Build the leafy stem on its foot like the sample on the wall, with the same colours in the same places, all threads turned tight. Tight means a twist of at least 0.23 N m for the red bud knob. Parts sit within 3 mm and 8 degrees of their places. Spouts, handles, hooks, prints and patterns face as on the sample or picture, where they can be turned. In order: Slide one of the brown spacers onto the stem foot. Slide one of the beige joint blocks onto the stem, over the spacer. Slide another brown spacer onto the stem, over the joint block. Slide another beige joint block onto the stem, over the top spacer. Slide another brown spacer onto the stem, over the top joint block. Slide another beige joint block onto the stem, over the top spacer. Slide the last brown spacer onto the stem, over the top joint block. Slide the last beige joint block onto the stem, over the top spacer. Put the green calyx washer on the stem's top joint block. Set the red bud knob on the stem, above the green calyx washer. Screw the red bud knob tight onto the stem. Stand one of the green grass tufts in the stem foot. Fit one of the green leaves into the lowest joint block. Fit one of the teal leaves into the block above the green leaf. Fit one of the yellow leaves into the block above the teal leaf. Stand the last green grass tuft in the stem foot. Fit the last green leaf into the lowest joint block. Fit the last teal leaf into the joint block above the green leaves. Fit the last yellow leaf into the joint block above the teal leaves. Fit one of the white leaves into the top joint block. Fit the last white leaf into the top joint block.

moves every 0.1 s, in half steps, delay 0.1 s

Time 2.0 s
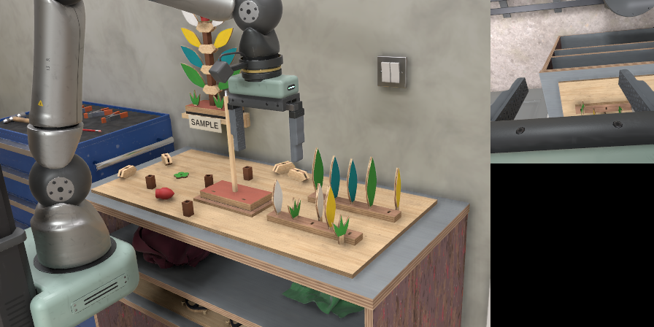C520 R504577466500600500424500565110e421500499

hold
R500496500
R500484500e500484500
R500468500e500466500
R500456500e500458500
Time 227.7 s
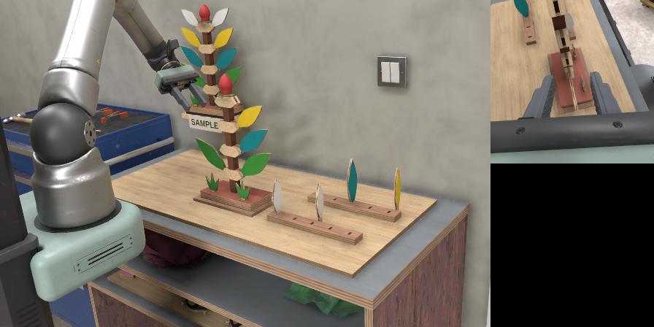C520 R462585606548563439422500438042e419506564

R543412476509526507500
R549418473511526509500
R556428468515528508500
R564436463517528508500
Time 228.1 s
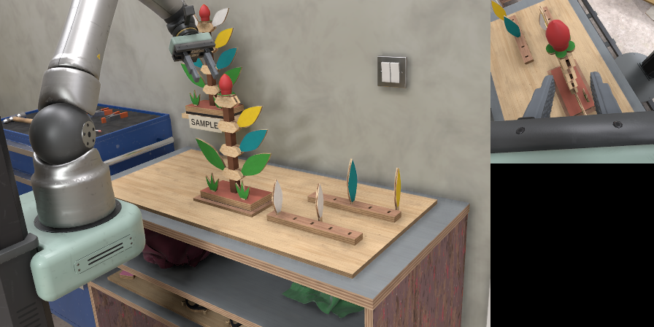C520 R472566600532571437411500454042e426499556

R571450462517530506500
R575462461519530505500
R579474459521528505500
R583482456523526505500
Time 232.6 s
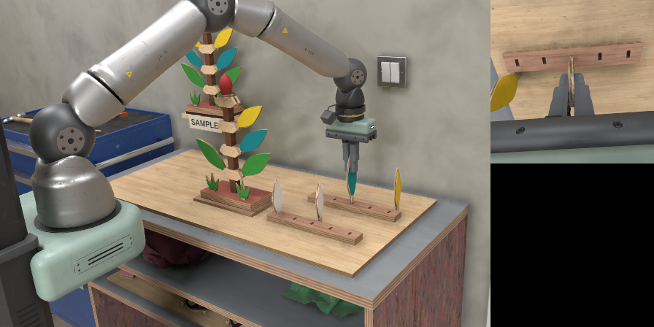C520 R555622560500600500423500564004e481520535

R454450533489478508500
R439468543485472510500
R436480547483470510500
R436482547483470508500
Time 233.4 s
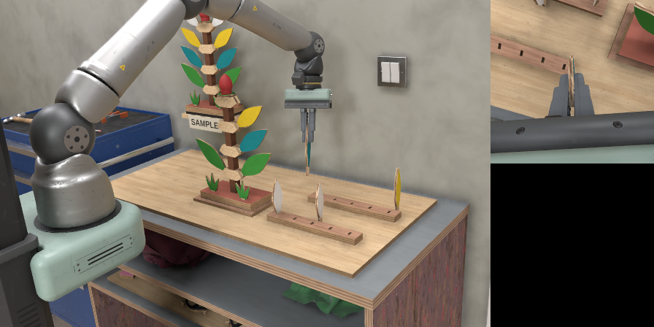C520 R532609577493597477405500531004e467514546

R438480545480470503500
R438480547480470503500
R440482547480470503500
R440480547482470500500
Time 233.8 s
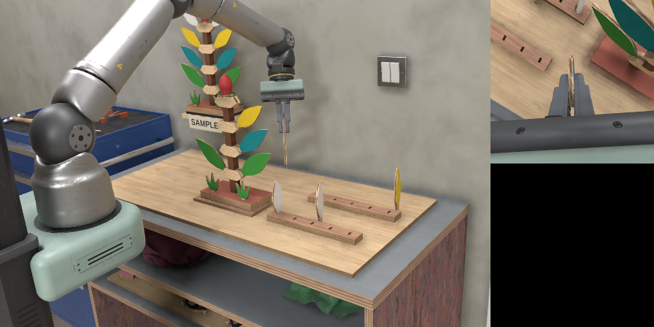C520 R516604589498592460400500504004e459513553

R440480545482470499500
R437480543481470497500
R437484541481470497500
R436484537481468497500
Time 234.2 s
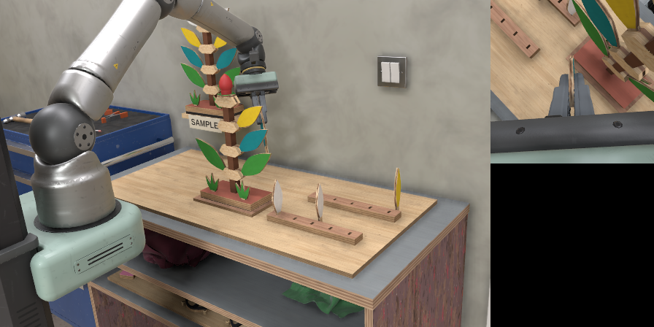C520 R504600597508586450401500484004e449514561

R436484533481468495500
R434486531481470495500e439500525
R429486528481470493500
R429488524483470490500
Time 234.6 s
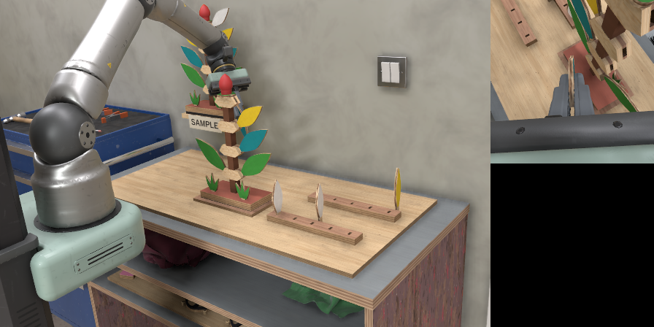C520 R488596606527577441409499458004e437514566

R428488518484470490500
R425490514484470490500
R420492509484470490500
R422494505486470488500
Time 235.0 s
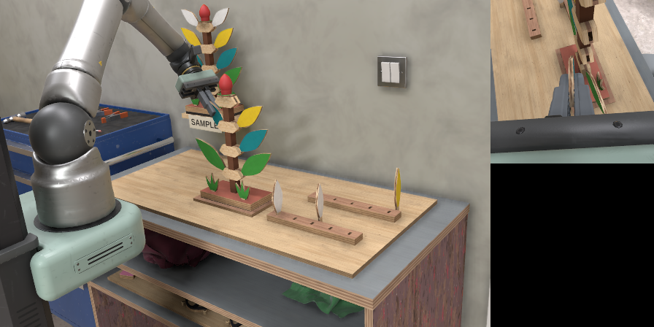C520 R473594610544568441420500440004e423512568

R440506490488472488500
R463518479491478491500
R492524475493488495500
R513524478
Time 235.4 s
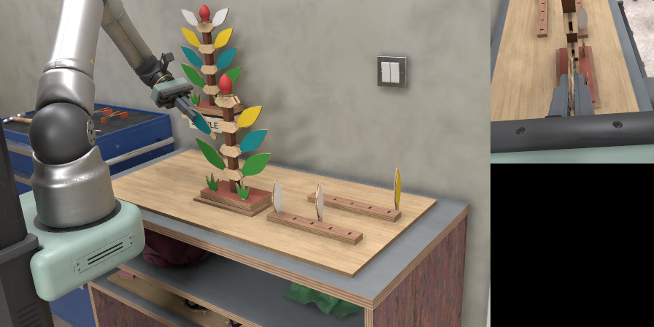C520 R460596607562557447435500424004e411509567

R514516488
hold
hold
R506502497
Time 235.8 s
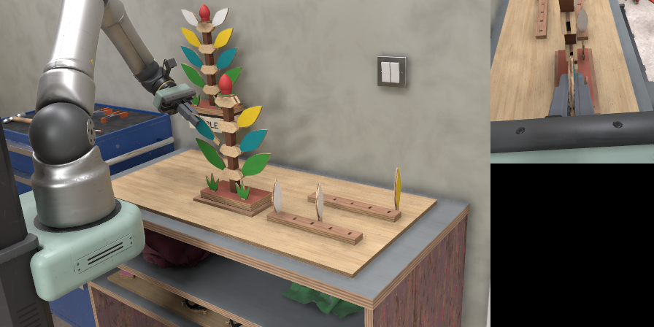C520 R462599605563557446435499424004e412509567

R511504494
R513506492
R511508490
R509510491
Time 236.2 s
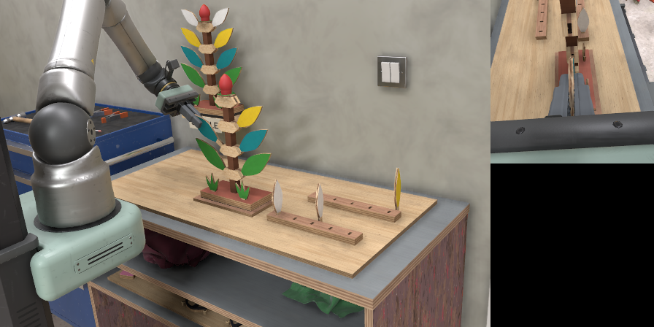C520 R464600604562557446435499424004e412509567

R509508493
hold
hold
hold
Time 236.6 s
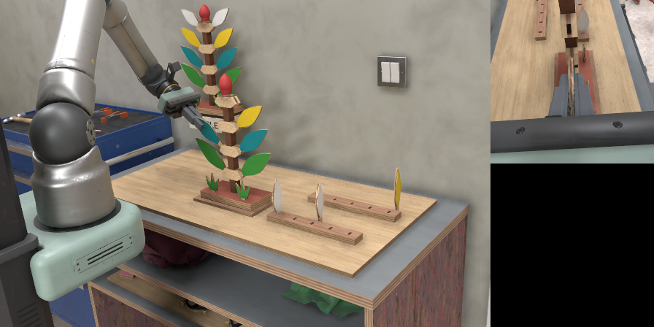C520 R465601603563557446435499424004e413509567

R507508493
R513512490
R512512488
R513510490
R511510492
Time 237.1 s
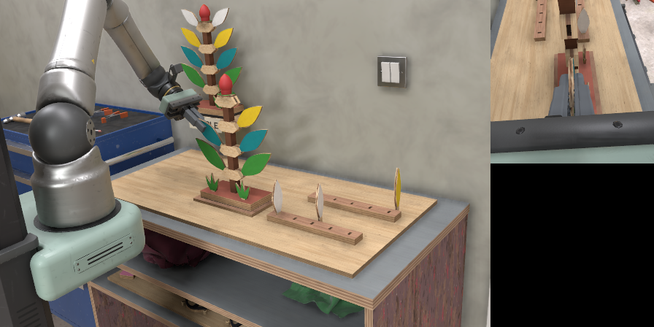C520 R467602601563557446435499424004e413509567

R509508493
hold
hold
R507508493500500500538
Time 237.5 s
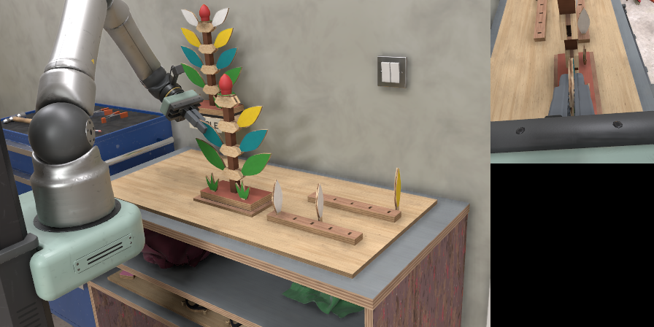C520 R467603601563557446435500424004e414509567

hold
hold
hold
hold
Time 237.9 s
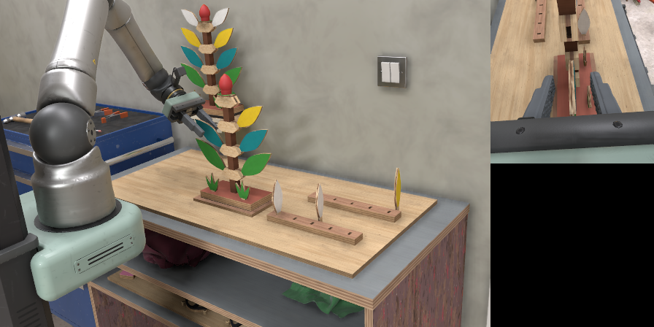C520 R469604600563556446435499424042e414509567

hold
R493492507
R478480519
R464462531502500502500
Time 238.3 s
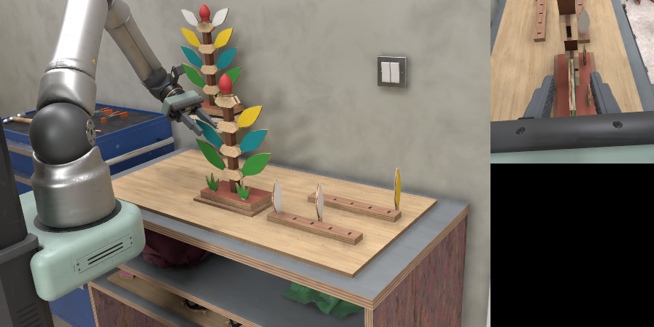C520 R468603600563556446435500424042e414509567

R453444543503502504500
R470430530507506509500
R506422503517512518500
R536418481523516523500
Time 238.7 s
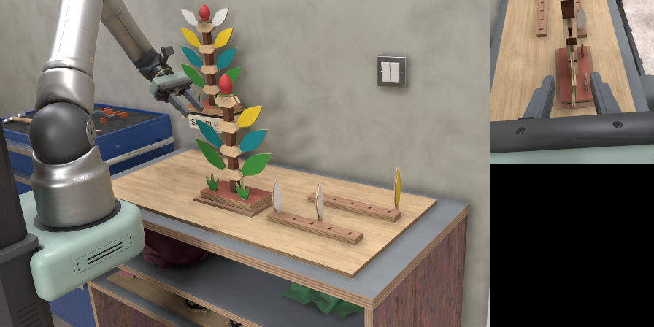C520 R460591608560560447434499425042e412506564

R545420476524516525500
R543420478523516523500
R545418478525516523500
R547422477525516523500
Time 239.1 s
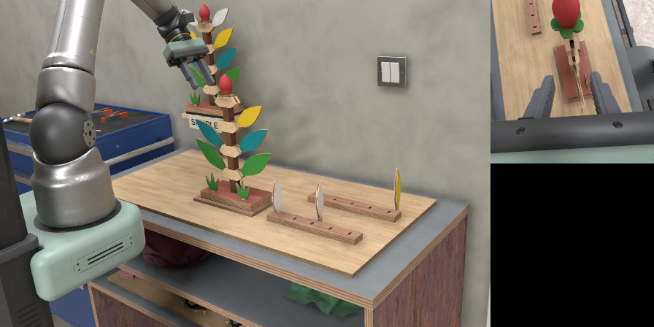C520 R470571603539580455424500435042e421493550

R551428477525518521500
R557438474527520518500
R562450469527522517500
R572468464524524513500
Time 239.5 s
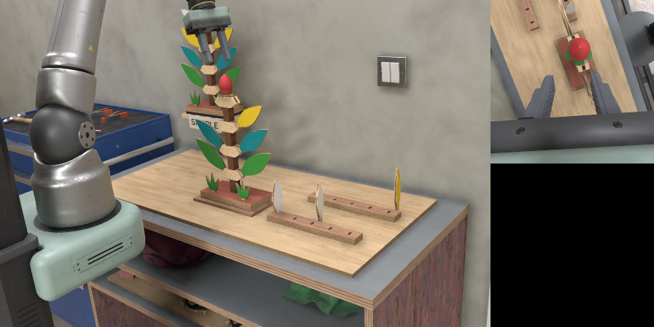C520 R481556597520593469416499446042e427487538

R581488460522526511500
R585506460519528509500
R587526458515528506500
R585544458510528503500
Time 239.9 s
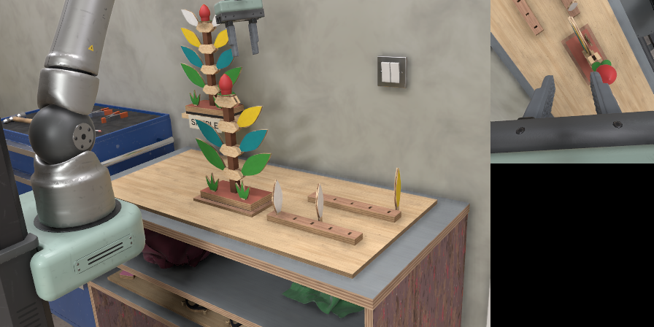C520 R499554588507598481407500464042e435485532

R581554458506526501500
R581558458506526501500
R579560461506526501500
R579560461506526499500e549532515
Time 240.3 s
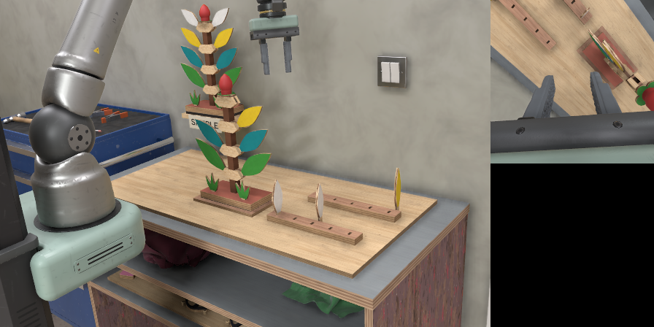C520 R518566579502599486401499484042e445489533

R579560461504524499500
R579560461504524499500
R581562460506526499500
R579562461506526499500
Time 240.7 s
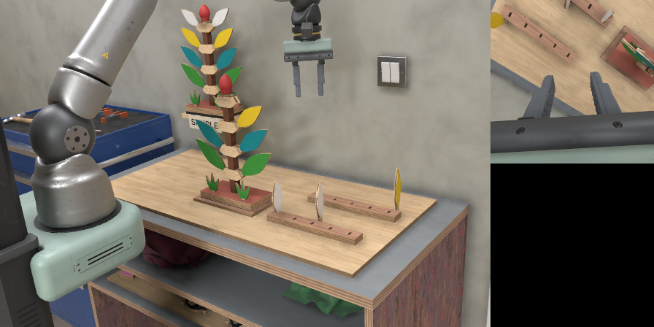C520 R535580570499599490400499504042e457497535

R579560461506524497500
R579558461506524497500
R579560461506526497500
R579562461506526497500
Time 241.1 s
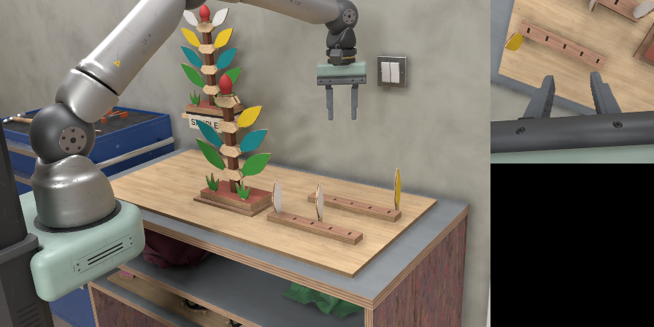C520 R553593561498600494403500523042e471508535

R581560460506526497500
R579558461506524497500
R577558461504524497500
R566550467504520497500
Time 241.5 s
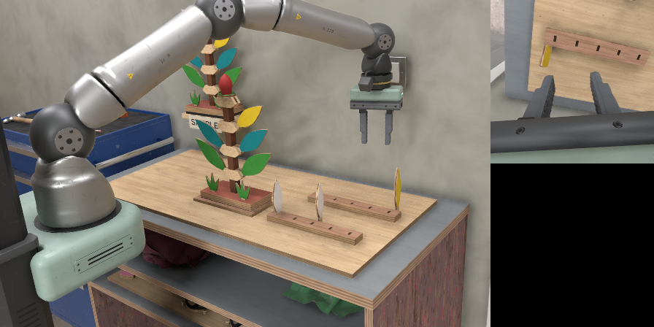C520 R571607553499600498409500541042e485524531

R547538477504514497500
R528520486502508498500
hold
R502502500500502500500
